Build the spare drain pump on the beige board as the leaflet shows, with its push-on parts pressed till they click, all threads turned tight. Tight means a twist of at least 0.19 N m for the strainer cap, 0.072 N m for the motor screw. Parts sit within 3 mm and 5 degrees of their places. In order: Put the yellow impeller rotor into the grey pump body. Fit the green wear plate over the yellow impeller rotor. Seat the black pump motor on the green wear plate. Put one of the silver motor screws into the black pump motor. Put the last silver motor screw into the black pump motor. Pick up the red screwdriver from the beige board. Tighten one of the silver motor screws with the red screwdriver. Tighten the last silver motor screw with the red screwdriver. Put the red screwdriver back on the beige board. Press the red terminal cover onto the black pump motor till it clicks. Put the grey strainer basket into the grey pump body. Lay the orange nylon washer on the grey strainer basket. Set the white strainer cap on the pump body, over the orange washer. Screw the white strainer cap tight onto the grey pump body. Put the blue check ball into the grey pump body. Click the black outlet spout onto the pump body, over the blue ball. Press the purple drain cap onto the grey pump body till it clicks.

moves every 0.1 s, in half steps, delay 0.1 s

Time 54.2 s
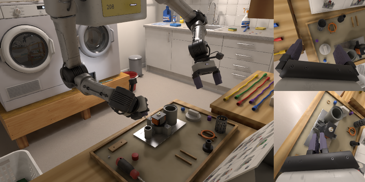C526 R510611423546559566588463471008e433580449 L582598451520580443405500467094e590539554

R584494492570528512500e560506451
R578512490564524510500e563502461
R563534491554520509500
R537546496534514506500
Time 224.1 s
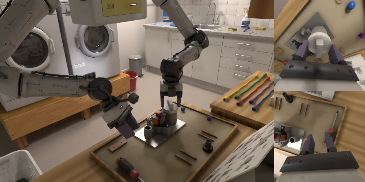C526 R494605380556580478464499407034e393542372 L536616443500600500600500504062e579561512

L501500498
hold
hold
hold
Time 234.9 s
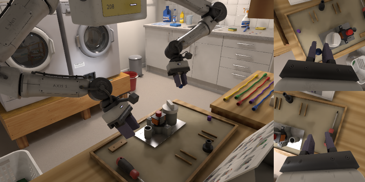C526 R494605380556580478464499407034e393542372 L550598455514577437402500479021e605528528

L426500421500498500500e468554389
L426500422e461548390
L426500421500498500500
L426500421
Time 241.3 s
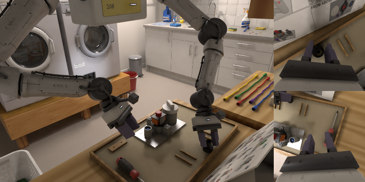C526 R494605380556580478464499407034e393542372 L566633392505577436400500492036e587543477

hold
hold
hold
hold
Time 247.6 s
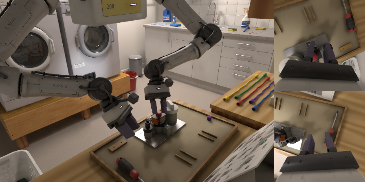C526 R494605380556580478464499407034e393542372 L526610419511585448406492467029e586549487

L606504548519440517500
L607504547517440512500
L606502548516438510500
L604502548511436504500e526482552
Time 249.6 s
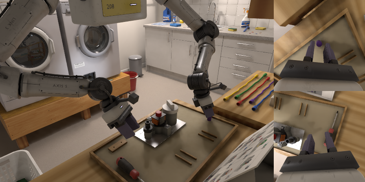C526 R494605380556580478464499407034e393542372 L583634445537593499497500400029e591550512

L504530499
L503518499
hold
hold
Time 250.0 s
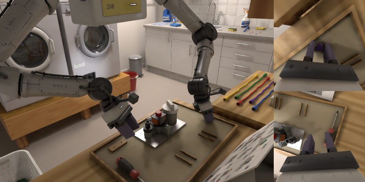C526 R494605380556580478464499407034e393542372 L584638445537593499497500400029e590551511

hold
L502500501500500500471
hold
hold
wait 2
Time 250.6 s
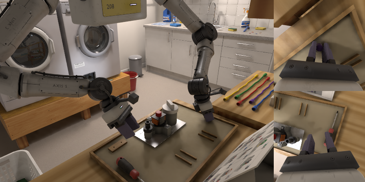C526 R494605380556580478464499407034e393542372 L584638445537593499497500400018e590551511

hold
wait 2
L500470500
L500438500
L502410501
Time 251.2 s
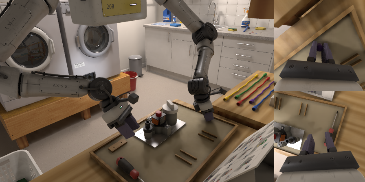C526 R494605380556580478464499407034e393542372 L584634445537593499497500400018e592549512

L500396500
L500388500
L494392500500502500500e533454510
L465412502501510498500
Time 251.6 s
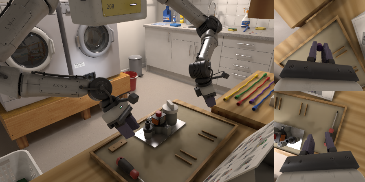C526 R494605380556580478464499407034e393542372 L584612445537593498496500400018e599540516

L433436504500518500500
L404468506502526501500
L393488508500530500500
L387500508500532500500
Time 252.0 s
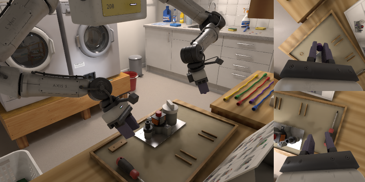C526 R494605380556580478464499407034e393542372 L569601446537593493482500402018e598541513

L386502510500532500500
L387502508502530501500
L388500509502530501500
L388500509499530502500
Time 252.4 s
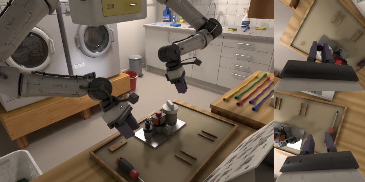C526 R494605380556580478464499407034e393542372 L545601448534593485460500408018e591549505

L386502510499532502500
L386504510500532500500
L396512505500530500500
L434546494500522500500
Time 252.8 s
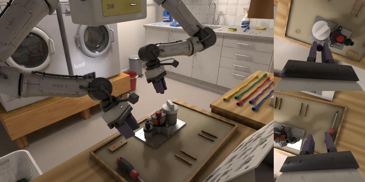C526 R494605380556580478464499407034e393542372 L521601450530593477440500420018e579558495

L479582482502512501500
L511598476
L523594476499502502500
L524574481
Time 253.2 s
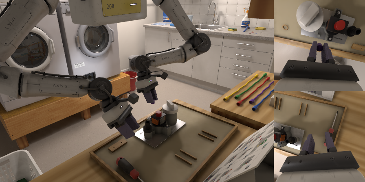C526 R494605380556580478464499407034e393542372 L517618446528593476434501425018e576561494

L520552486
L509528493
hold
hold
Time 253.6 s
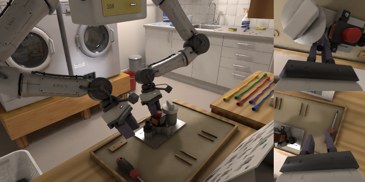C526 R494605380556580478464499407034e393542372 L520628444527593475434500425018e575561495

hold
L500506500
L500512500
L500514500
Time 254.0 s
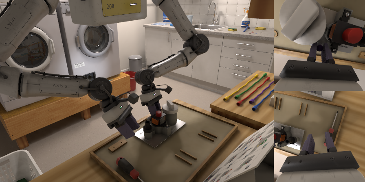C526 R494605380556580478464499407034e393542372 L520628444527593475434500425018e575561495

L500510500
L499506502
hold
hold
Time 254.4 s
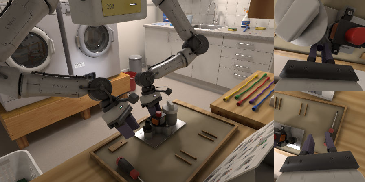C526 R494605380556580478464499407034e393542372 L520630444527593475434500425018e574562495

hold
L500506500
L500512500
L500514500
L500512500
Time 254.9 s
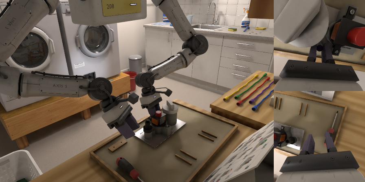C526 R494605380556580478464499407034e393542372 L520632444528593475434500425018e574562495

L500516500
L500520500
L500520500
hold
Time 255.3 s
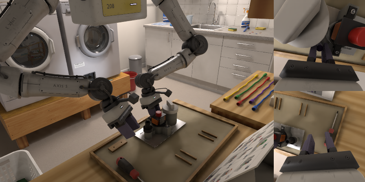C526 R495605380556580478464499407034e393542372 L520632444528593475434500425018e573562495

hold
L500514500
L500508500
L500502500
L500498500
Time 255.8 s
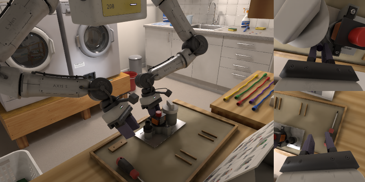C526 R494605380556580478464499407034e393542372 L520632444528593475434500425018e574562495

L500496500
hold
hold
L500500500
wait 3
L500500500500500500510
L500500500500500500506
hold
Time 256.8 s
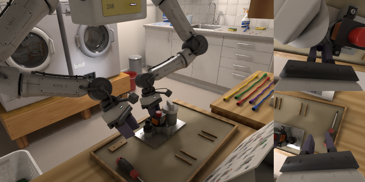C526 R494605380556580478464499407034e393542372 L520632444528593475433500425018e574562495

hold
hold
hold
hold
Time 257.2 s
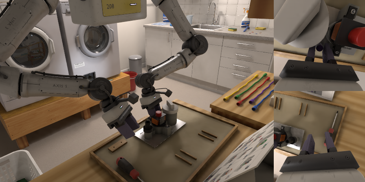C526 R494605380556580478464499407034e393542372 L520632444528593475434500425024e574562495

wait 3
L494478506
L487454512500498500500
L481434517
L480426520
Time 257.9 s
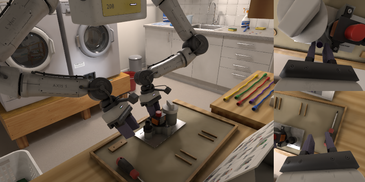C526 R494605380556580478464499407034e393542372 L519626446528593475434500425024e575562496

L479422522
L481428523
L485444518
L492462512
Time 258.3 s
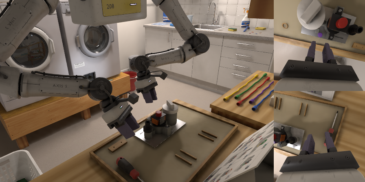C526 R494605380556580478464499407034e393542372 L514610450528593475434500425024e576561496

L496480505
L497494501
hold
hold
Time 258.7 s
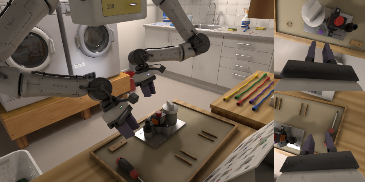C526 R494605380556580478464499407034e393542372 L514607451528593475434500425024e576561495

hold
hold
hold
hold
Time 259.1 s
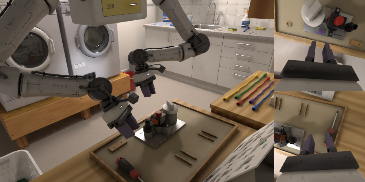C526 R494605380556580478464499407034e393542372 L513607451528593475434500425024e576561495

hold
hold
hold
hold
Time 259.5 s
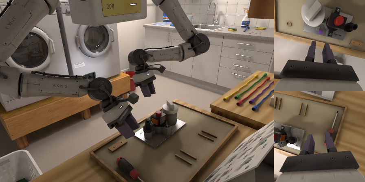C526 R494605380556580478464499407034e393542372 L513607451528593475434500425024e576561495

done
